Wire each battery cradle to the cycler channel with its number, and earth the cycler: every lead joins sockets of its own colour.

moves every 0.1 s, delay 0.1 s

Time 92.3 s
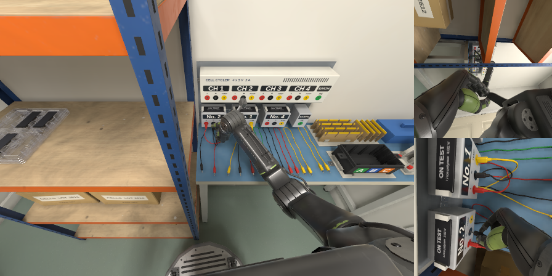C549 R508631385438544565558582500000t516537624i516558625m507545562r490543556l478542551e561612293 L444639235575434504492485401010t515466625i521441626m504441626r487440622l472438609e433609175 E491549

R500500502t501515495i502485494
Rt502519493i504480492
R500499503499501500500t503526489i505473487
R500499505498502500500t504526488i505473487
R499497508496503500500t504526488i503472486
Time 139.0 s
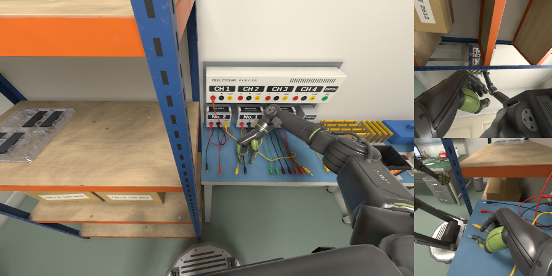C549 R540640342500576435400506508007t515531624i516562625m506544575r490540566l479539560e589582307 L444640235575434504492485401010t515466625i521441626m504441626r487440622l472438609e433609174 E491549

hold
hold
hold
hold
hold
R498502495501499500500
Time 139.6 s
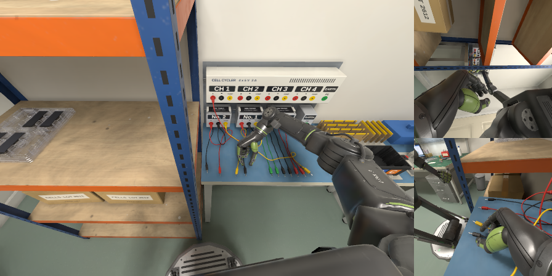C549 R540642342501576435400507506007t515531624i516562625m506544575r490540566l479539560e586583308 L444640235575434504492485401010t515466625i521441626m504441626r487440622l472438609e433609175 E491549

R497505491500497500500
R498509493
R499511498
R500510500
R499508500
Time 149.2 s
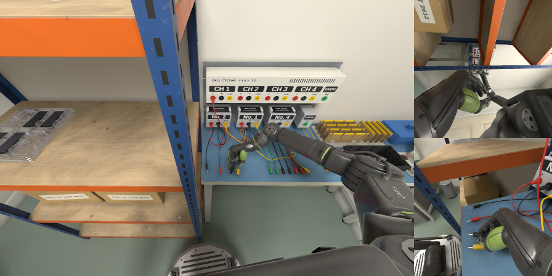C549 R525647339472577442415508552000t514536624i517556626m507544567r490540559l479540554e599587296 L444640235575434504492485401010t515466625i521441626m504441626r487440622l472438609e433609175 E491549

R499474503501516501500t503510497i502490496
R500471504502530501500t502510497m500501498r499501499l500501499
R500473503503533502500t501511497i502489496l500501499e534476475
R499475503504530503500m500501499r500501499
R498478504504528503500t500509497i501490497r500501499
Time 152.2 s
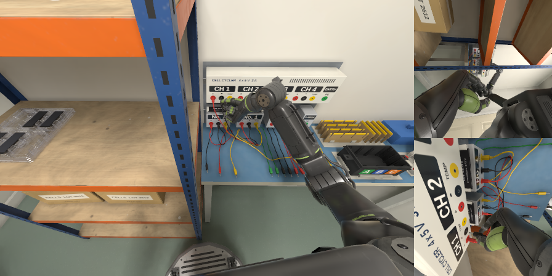C549 R516595381426516565520598499000t516535624i516556626m507545563r490543556l478542551e582601297 L444640235575434504492485401010t515466625i521441626m504441626r487440622l472438609e433609175 E491549

R500500501
R501500504e496502501
R501500506e492504501
R501500506e491504501
R500499505e492503501
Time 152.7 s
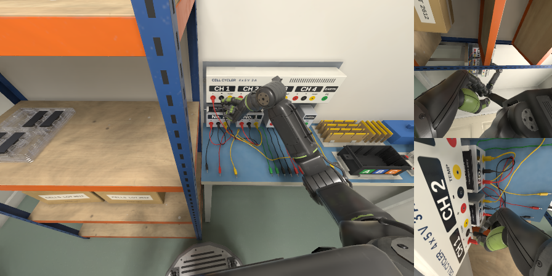C549 R516595383426516565520598499000t516536624i516557626m507545563r490543556l478542551e580602298 L444640235575434504492485401010t515466625i521441626m504441626r487440622l472438609e433609175 E491549

R500499505
R499499504
R500499503t502510497i502489496
Rt502512496i502487495
Rt502514496i502484495
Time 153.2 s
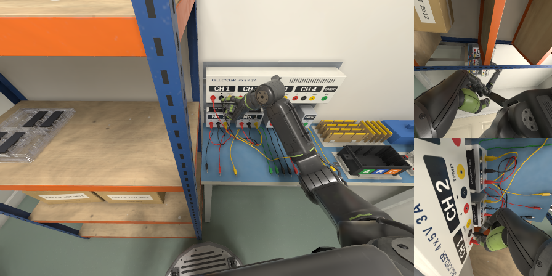C548 R516595385426516565520598499000t515536624i517557626m507545563r490543556l478542551e578602299 L444640236575434504492485401010t515466625i521441626m504441626r487440622l472438609e433609175 E491549

Rt503516495i503483494
R500499503499500500500t504522491i504477490
R499499504496501500500t505526488i505471485
R498497506494502500500t505526488
R498496508492502500500
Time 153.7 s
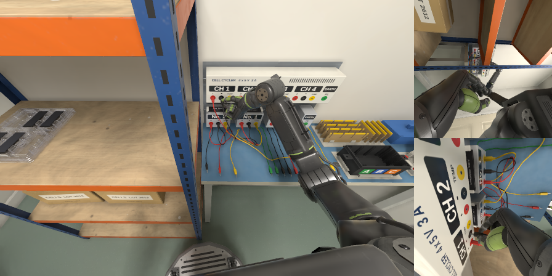C548 R516595385426518565521598497000t514537624i517557626m507545563r490543556l478542551e577602300 L444640236575434504492485401010t515466625i521441626m504441626r487440622l472438609e433609175 E491549

R498496510490503501500
R497497511489503501500
R497497511489503500500
R497497512490503500500
R497497513493502500500t510523490
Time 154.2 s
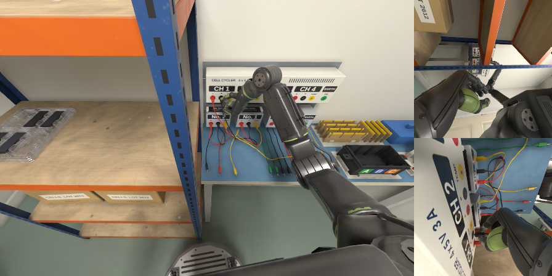C548 R515595388429531563520595476000t511540622i516558626m507545563r490543556l478542551e572596307 L444640236575434504492485401010t515466625i521441626m504441626r487440622l472438609e433609176 E491549

R498497512
R499497510t509522491i506469485
R501497510501501501500
hold
R499496509
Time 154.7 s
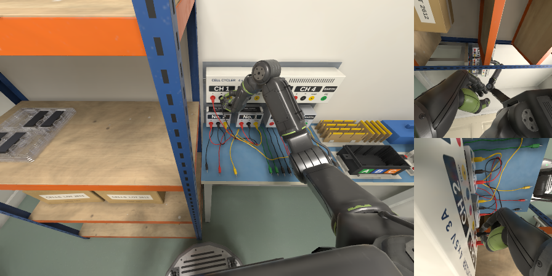C548 R516594389429534561520594471000t506542621i516559626m507545563r490543556l478542551e570593310 L444640236575434504492485401010t515466625i521441626m504441626r487440622l472438609e433609176 E491549

R497496508
R496497508
R496497508
R496497508
hold
hold
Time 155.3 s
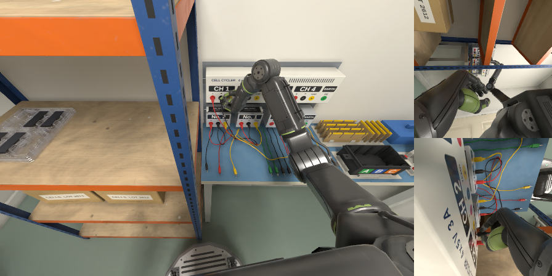C548 R515594390429535562520593470000t506543621i515559627m507545563r490543556l478542551e569592310 L444640236575434504492485401010t515466625i521441626m504441626r487440622l472438609e433609176 E491549

R498498504t507512496i504480493
R500499500t501502499i500496499
R500500499t500498500i499502500
Rt499496500i498504499
R500499498
R502498496
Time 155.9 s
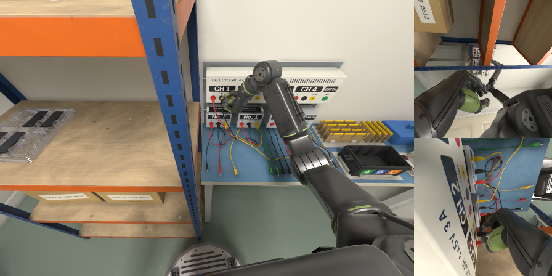C549 R516594388429533562519594471000t505540621i515561627m507545563r490543556l478542551e571594308 L444640235575434504492485401010t515466625i521441626m504441626r487440622l472438609e433609174 E491549

R507495490t501501500
R512493485500498499500t505498502i500499500m500499505r500500503l501498502
R512493483500488492500
R509493485500476485500t505497502i500498500m500499503r500499503l500498505
R505494488501468480500t504497501m500498504r500497504l500499504
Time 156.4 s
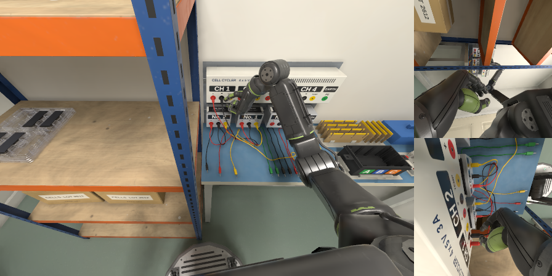C549 R520592382427537557525593473001t509537623i515563626m507544566r490542558l479540553e575594307 L444640235575434504492485401010t515466625i521441626m504441626r487440622l472438609e433609175 E491549

R500495490502465477500t504498501i500498499m500498504r500498504e509466515
R496496492504464474500t503498501r500498504l501500502e512456516
R495497492506464473500m500500502r500500502l501500502e512451515
R493498491508465472500m500501502r500500502e508453512
R491500491509467472500r500500502l500500502e500461510
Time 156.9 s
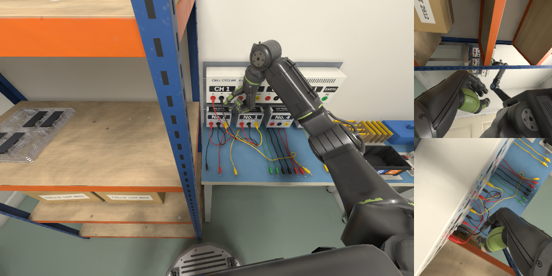C549 R519591375428568513569572510003t514534624i516561625m507542571r490540564l479539557e580574314 L444640235575434504492485401010t515466625i521441626m504441626r487440622l472438609e433609175 E491549

R489501491511469471500r500500502e492471509
R487502491514470470500m499501502e489476508
R486502491517471470500t501500500e490480506
R486504492519472471500e490483505
R485506494516469475500
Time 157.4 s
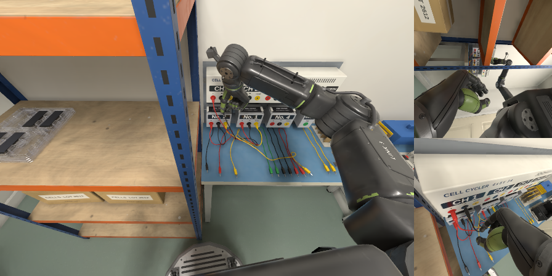C549 R516593371466594501576527559003t514534624i516561625m506543573r490540566l479539559e577558319 L444640235575434504492485401010t515466625i521441626m504441626r487440622l472438609e433609174 E491549

R485509496511466479500
R488511502505468483500
R492513507502473487500t500504500i501496500
R496516510501484493500
R499518510500494498500t500501500i500498500
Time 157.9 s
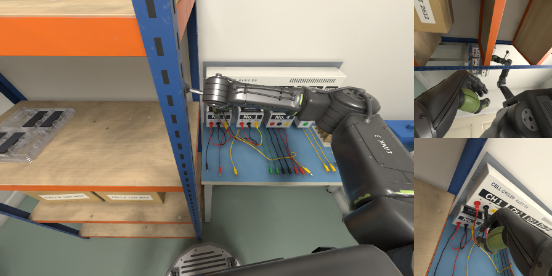C549 R509598371503599514528485595003t515534624i516560625m506543574r490540566l479539559e576555320 L444640235575434504492485401010t515466625i521441626m504441626r487440622l472438609e433609175 E491549

R501515511t500505499i500496499
R501510511t499500500i499500500
R501506512t501507498i501494498m500501500r500501499l500500499e497500501
R502504513t501513495i502488495m500501498r500500497l501500497
R502502514t502516494i503485494m500500497
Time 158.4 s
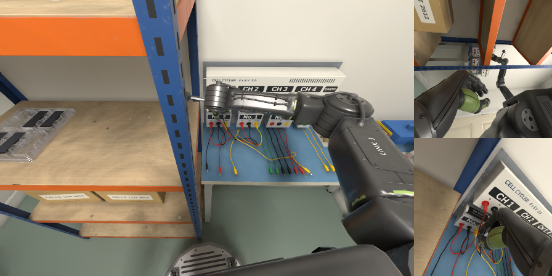C548 R509605376504599515522484596000t515539624i516555625m506542572r490540566l478539559e575558320 L444640236575434504492485401010t515466625i521441626m504441626r487440622l472438609e433609175 E491549

R503502515t501513495i502489495m500501498r500500497l501501497
R503503515m500502499r500500497l501501497
R503504515t501511496i501490496r500500497
R505503514t501510496i501491496m499504503r500500497l500500498
R507501513i501491497r500500497l500500498
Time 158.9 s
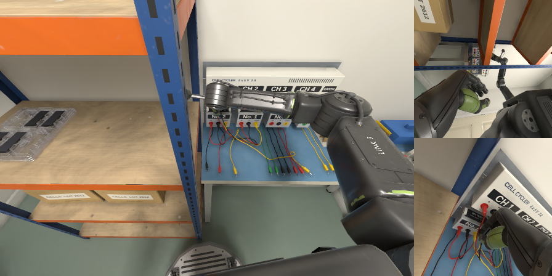C548 R509604381504598517523482596000t515542623i517552623m508538560r490540561l479540555e574558322 L444640237575434504492485401010t515466625i521441626m504441626r487440622l472438609e433609177 E491549

R506498512t500495502i499504502m498505515r500500505l500499504
R504496511m499507516
R501497511m499508519
R498499511m499509517l500500503
R498502512t500499500m498509517r500500502
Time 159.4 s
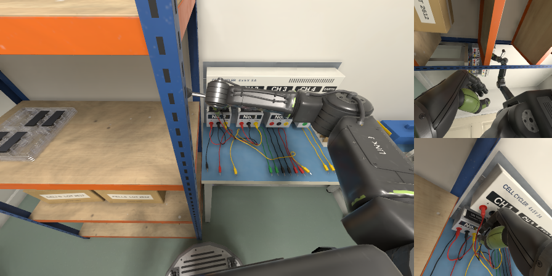C548 R510603381504598517522482596000t515538625i516556626m508538564r490540565l479539558e574557322 L444640237575434504492485401010t515466625i521441626m504441626r487440622l472438609e433609177 E491549

R499505514m498511516
R502506515m497512515
R505507514m497513515
R505506507m497514514
R504503499
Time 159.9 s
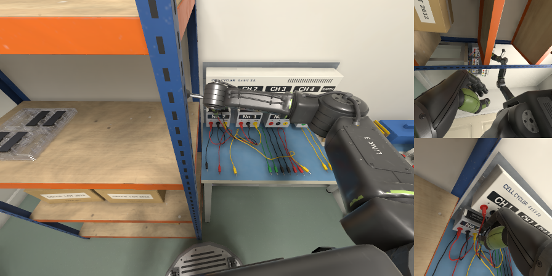C548 R509604382504598519523481595000t515537625i516556626m507538570r490540566l479539560e573559324 L444640238575434504492485401010t515466625i521441626m504441626r487440622l472438609e433609179 E491549

R507497492e512492497
R511490486m498511509e515490496
R516482482m499510506e520489494
R520479481e521489493
R519482483m500498497
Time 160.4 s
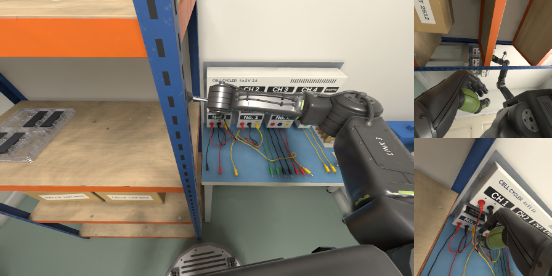C549 R511603373504599517523483596001t515537625i516556626m505550582r490540566l479539560e580556318 L444640236575434504492485402010t515466625i521441626m504441626r487440622l472438609e433609175 E491549

R515487489m500493494
R508493495m501492494
R503498499m501495496
hold
Rm500499499
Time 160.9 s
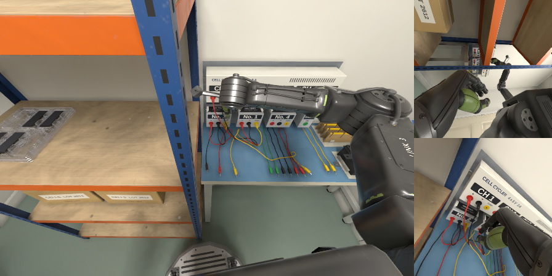C549 R518595367504599515522485596000t515537625i516556626m506546578r490540566l479539560e586553316 L444639235575434504492485401010t515466625i521441626m504441626r487440622l472438609e433609175 E491549

R500500499500499500500t500495500i499506500m500499499
R501499495500495502500t500494500m500499499
R503500491499489505500m500499498
R506505485494479510500
R509512480488470514500
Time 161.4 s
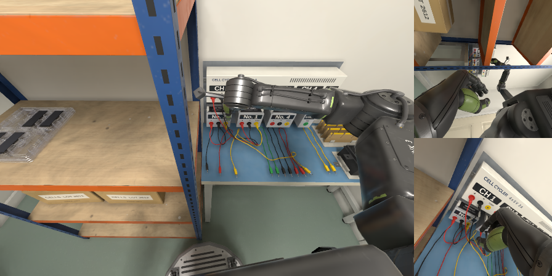C549 R519596365500599515515486598006t515532625i515561626m506545576r490540566l479539560e590553313 L444639235575434504492485401010t515466625i521441626m504441626r487440622l472438609e433609174 E491549

R513520478481466514500m500499499
R514526478477466513500e531505473
R514533479479466512500
R514539480483466512500
R514543481487466514500
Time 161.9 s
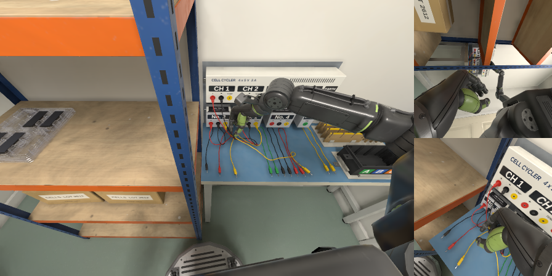C549 R524608353479595476458514590007t515531625i515562626m506544575r490540566l479539560e608558300 L444640236575434504492485401010t515466625i521441626m504441626r487440622l472438609e433609175 E491549

R513543483491467516500e497540492
R512544485493468516500e487546498
R510545487490468514500e472541511
R506542491490470511500
R502533495493481506500
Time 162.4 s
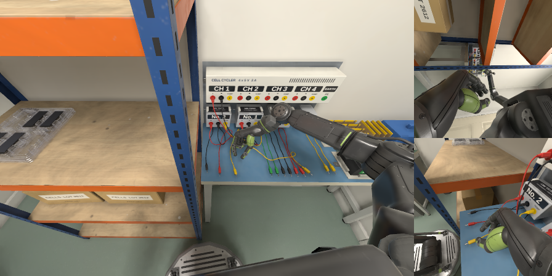C549 R531631343480581445412510547007t515531625i515562626m506544575r490540566l479539560e603577299 L444639236575434504492485401010t515466625i521441626m504441626r487440622l472438609e432609175 E491549

R501524497497492502500
R501512498
hold
hold
R500499501
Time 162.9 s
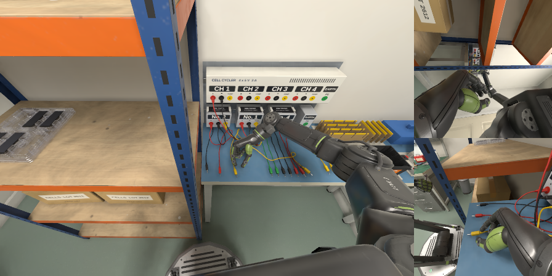C549 R532642341486576437405507530007t515531625i515562626m506544575r490540566l479539560e594584302 L444640235575434504492485401010t515466625i521441626m504441626r487440622l472438609e433609175 E491549

R499499501500499499500
R496498500500494500500
R493497500500488500500
R491497499500480500500
R490498499500475500500
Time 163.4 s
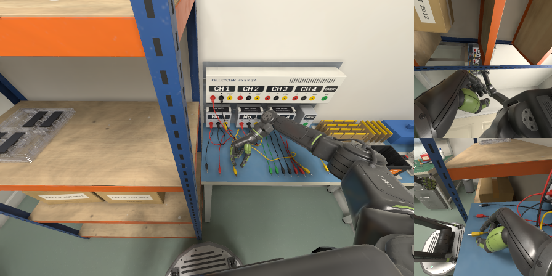C549 R531641341490576436403507524007t515531625i515562626m506544575r490540566l479539560e591584305 L444640235575434504492485401010t515466625i521441626m504441626r487440622l472438609e433609175 E491549

R492501499500478500500
R496501500500485500500
R499501500500493499500
hold
hold
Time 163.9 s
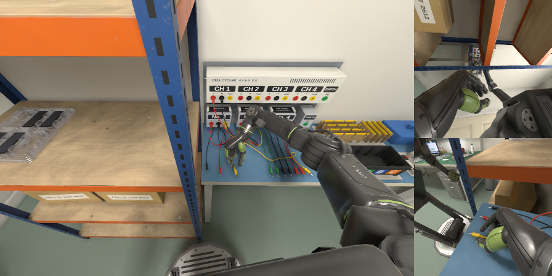C549 R529641340512577437401507490007t515531625i515562626m506544575r490540566l479539560e577584312 L444640235575434504492485401010t515466625i521441626m504441626r487440622l472438609e433609174 E491549

hold
R499502495
R499505490
R499509492
R500511497
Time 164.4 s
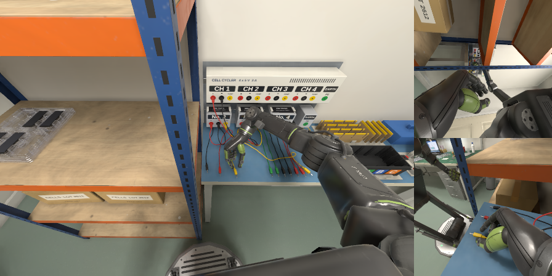C549 R529643338513576437401508490007t515531625i515562626m506544575r490540566l479539560e578584311 L444640235575434504492485401010t515466625i521441626m504441626r487440622l472438609e433609174 E491549

R500510500
R500508500500499500500
R500504500
hold
Ri499503500
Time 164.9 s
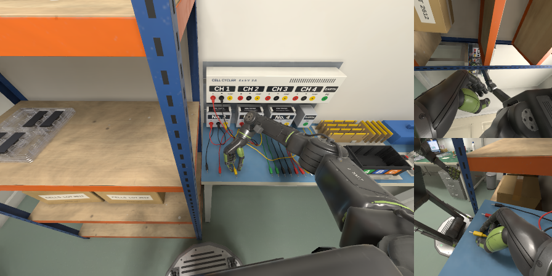C549 R528647338513576437401507489006t515531625i516560625m506544575r490540566l479539560e576586311 L444640235575434504492485401010t515466625i521441626m504441626r487440622l472438609e433609175 E491549

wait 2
R501501500i499503501
R501500500t500506500i500499501
Ri500498501
Rt500506500i500496501
Rt500506500i500495500
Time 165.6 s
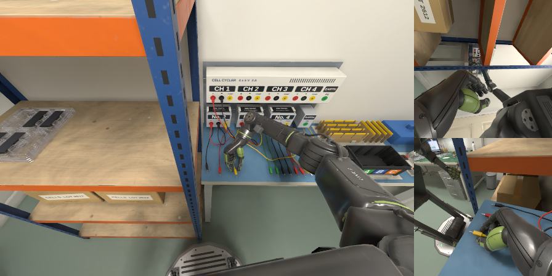C549 R528647338513576437401507489004t515534625i516561625m506544574r490540566l479539560e576586311 L444640235575434504492485401010t515466625i521441626m504441626r487440622l472438609e433609175 E491549

Rt500504498i500495498r500500499
R501501499t501512495i502488495m500500497r500500498l500501498
Rt502519492i503482492r500500497l501500497
Rt502518494i503484494m500500497r500500497l501500497
Rt502515495i503486495m500500497r500500497l501500497
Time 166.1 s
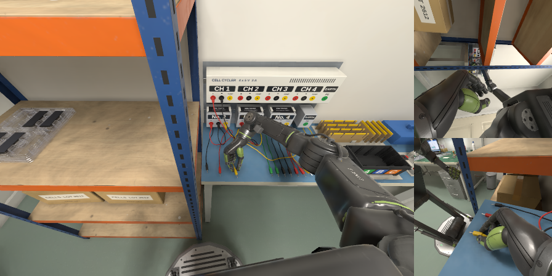C549 R528647338513576437401508489000t515537624i516558625m506544572r491540565l479539558e576586311 L444640235575434504492485401010t515466625i521441626m504441626r487440622l472438609e433609175 E491549

Rt502516494i503484494m500500497r500500497
Rt502514495i502486495m500500497r500500497l500500498
Rt501508497i500492497m500500497r500500497l500500498
Rm500500497l500500498
R500498500m500500497r499501497l500501498
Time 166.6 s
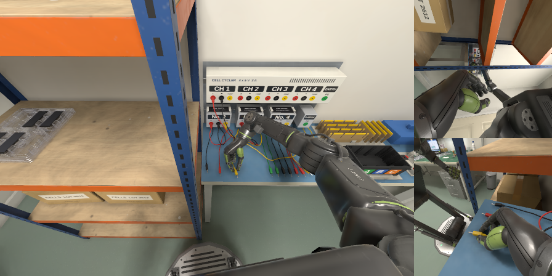C549 R528647338513576437401508489000t515538624i517558625m506544569r491540560l479539555e576586311 L444640235575434504492485401010t515466625i521441626m504441626r487440622l472438609e433609175 E491549

R500491501m500500497l500501498e505492501
R500482502500503501500m500500497
R501476503501517501500r500501499l500501499
R503475504501531502500m500501498
R504474505501540503500t502510497i502491497r500502499l500501499
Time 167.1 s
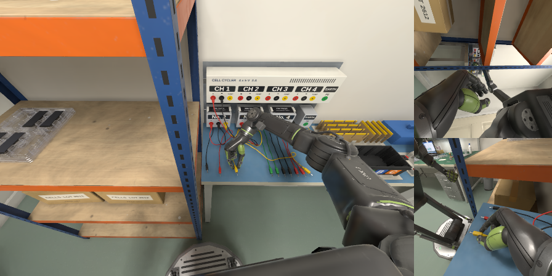C549 R528641339506577436400507499000t515537624i516558625m506544564r490540557l479541552e583583309 L444640235575434504492485401010t515466625i521441626m504441626r487440622l472438609e433609174 E491549

R503473505501542505500t502512496i502489496
R503472506503543506500t502514495i502487495e553485460
R502474507503542505500t502516494i502485494r500501499e546480461
R500476508500538501500t503518494i503483494e533477472
R499479508495533497500t503519493i504481493e521473485
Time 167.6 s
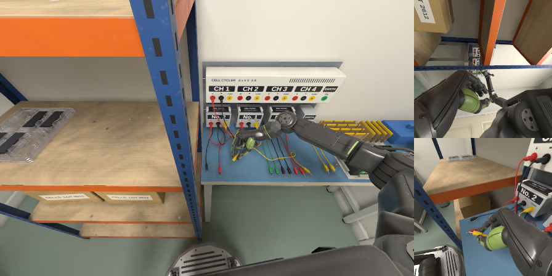C549 R528628342461577450421500562000t515537624i516558625m506545563r490542556l478542551e610577290 L444640235575434504492485401010t515466625i521441626m504441626r487440622l472438609e433609175 E491549

R498480509492531496500t502514495i502486495
R498481510489530496500t502511496i500487495
R498482510487529496500t503514495i499485493
R499481511485531496500t503516494i502483493
R499480513482534497500t503519493i503481492
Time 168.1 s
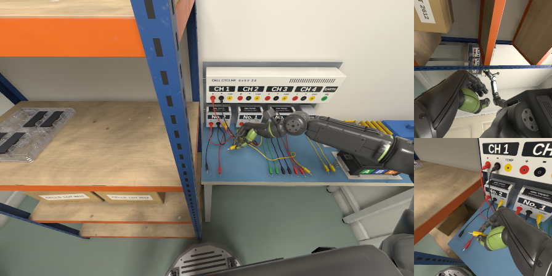C549 R527617348441576471474516595000t515538624i516558625m506545562r490543556l478542551e617565287 L444640235575434504492485401010t515466625i521441626m504441626r487440622l472438609e433609175 E491549

R499481515479536500500
R498481516478536503500
R499482516478536506500
R499484515478536509500e492494512
R499485514478535513500
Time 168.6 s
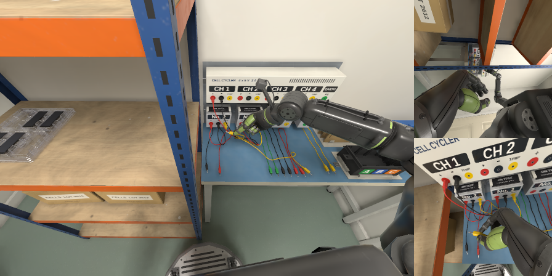C549 R526607356426566487531551580000t515538624i516558625m506545562r490543556l478542551e613563293 L444640235575434504492485401010t515466625i521441626m504441626r487440622l472438609e433609175 E491549

R500486514480535515500t503516494i503484494
R499488514482534518500t503510497i502490497
R498490514485534520500t502508498i501492498
R498491514488535521500i501491497
R498492514491535522500t502508498
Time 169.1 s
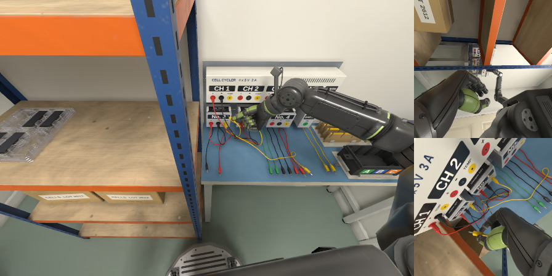C549 R525599365411541521546584529000t515538624i516559626m506545562r490543556l478542551e611562295 L444639235575434504492485401010t515466625i521441626m504441626r487440622l472438609e433609175 E491549

R498494511494528518500
R498496508497516510500e499508499
R495496506500507505500e494519501
R493497505500505503500e487538500
R498499505500506503500e482551496
